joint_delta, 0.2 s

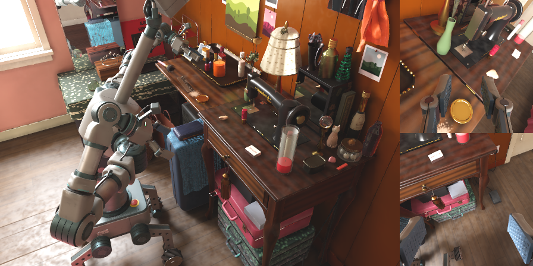R joints 117 129 -5 132 -47 96 40, 239 -388 987, 75 -10 -66, -21 -97 -9, 96. L joints 115 67 -40 119 -74 64 28, 546 189 972, 55 -73 -41, -65 -68 33, 38. Torso joints 25. Base. Camera 72 -1133 1619, 26 74 -62, 93 -35 -3

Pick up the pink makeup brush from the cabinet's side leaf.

R499501501500500500500500 L379622534515564362402500 B500500500
